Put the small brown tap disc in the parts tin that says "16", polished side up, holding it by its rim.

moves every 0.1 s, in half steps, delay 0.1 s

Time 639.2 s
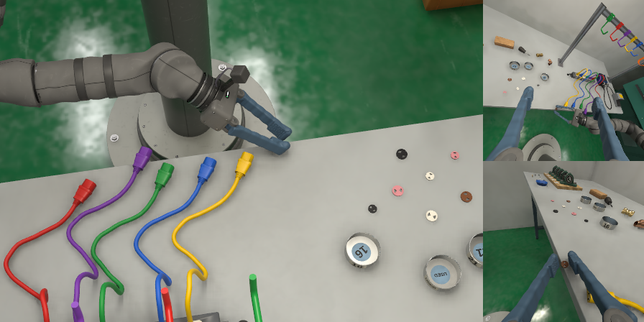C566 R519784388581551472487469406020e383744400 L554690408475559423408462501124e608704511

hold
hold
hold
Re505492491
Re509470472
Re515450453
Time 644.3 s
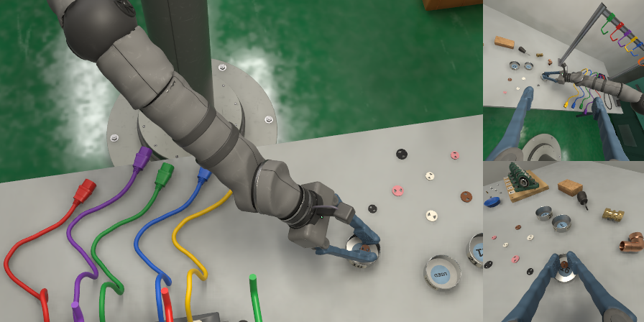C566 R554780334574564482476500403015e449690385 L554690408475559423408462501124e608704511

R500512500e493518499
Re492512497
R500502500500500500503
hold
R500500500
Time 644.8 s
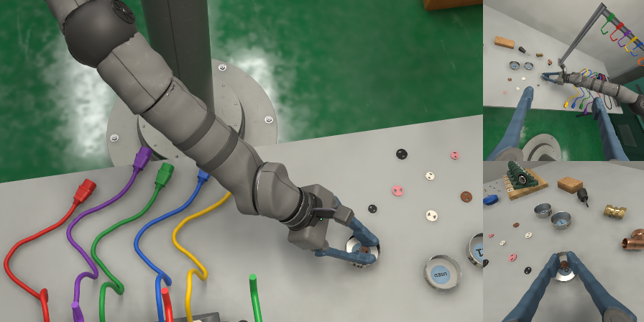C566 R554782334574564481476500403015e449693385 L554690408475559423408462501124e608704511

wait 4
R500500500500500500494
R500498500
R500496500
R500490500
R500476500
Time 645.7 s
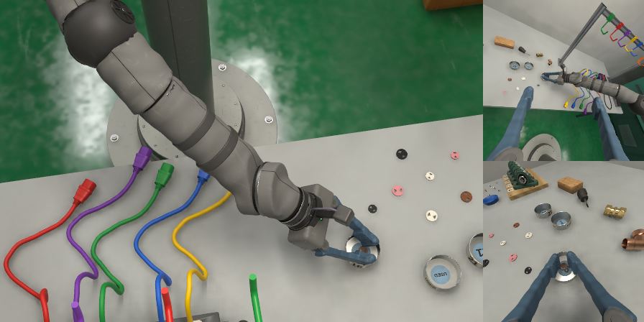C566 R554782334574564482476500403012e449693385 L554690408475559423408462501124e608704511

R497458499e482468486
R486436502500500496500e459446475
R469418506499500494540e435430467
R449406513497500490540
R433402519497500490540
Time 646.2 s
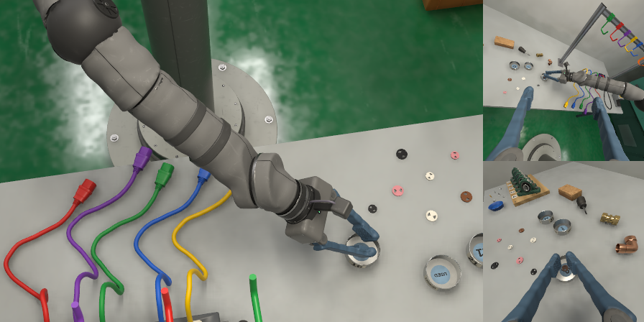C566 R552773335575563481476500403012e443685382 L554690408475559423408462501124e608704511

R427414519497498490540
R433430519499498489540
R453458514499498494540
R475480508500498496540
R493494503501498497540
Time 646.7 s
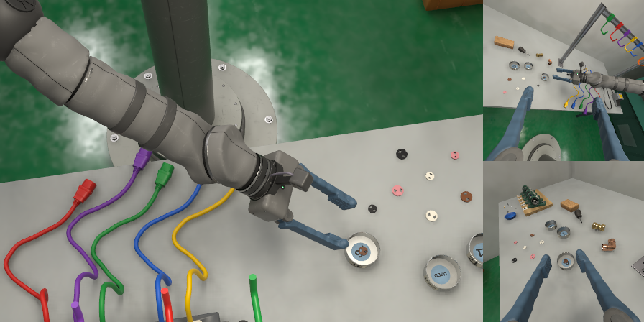C566 R539756338579558480476499403063e422673375 L554690408475559423408461501124e608705511

R498500501502500499535
hold
R500500500
hold
hold
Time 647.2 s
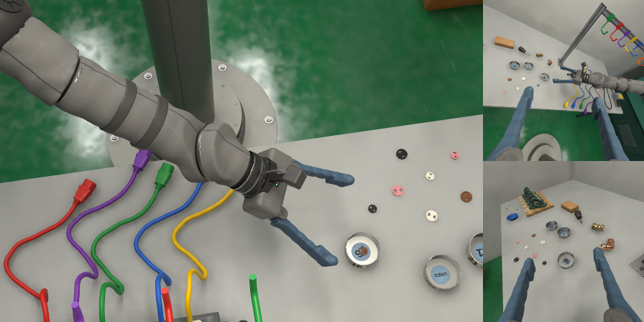C566 R538755338580557480476500403124e420673375 L554690408475559423408462501124e608704511

hold
hold
hold
hold
hold
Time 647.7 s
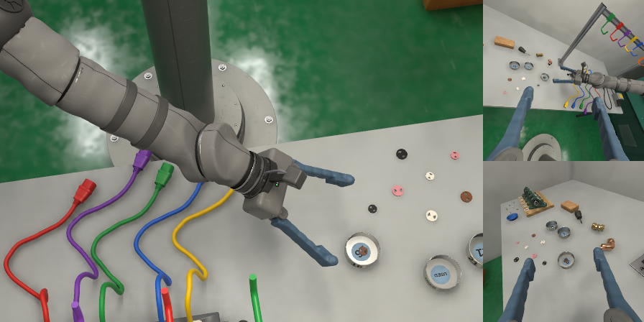C566 R538755338580557480476500403124e420673375 L554690408475559423408462501124e608704511

hold
hold
hold
hold
hold
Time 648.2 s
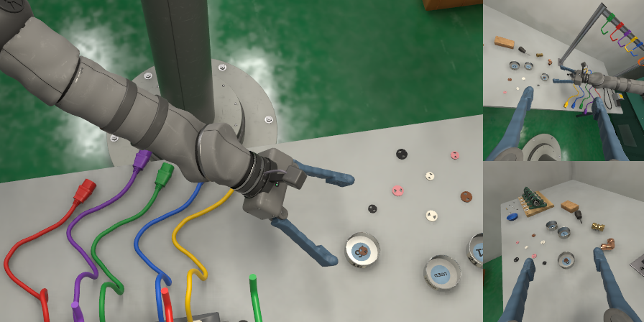C566 R538755338580557480476500403124e420673375 L554690408475559423408462501124e608704511

done
